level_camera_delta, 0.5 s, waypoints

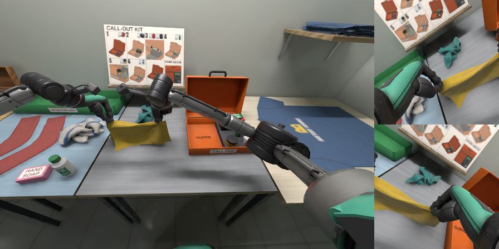R -107 339 406, -14 99 1, -2 -1 100, 0, tips 16 40 124, 24 46 124, 5 47 125, -10 43 56, -22 42 51. L -307 340 401, 15 99 1, 2 1 -100, 0, tips 15 -39 124, 23 -46 124, 7 -51 125, -10 -43 56, -22 -42 51. Base. Head -16 33. Camera 1278, 3 66 75, 100 -4 0

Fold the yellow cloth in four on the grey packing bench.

R513483582499498501500t501515494i497494498m501493496r500500500l501499501 L512482581498498501500t501483494i498507497m499508495r500500500l500500500 B500500500 E500500
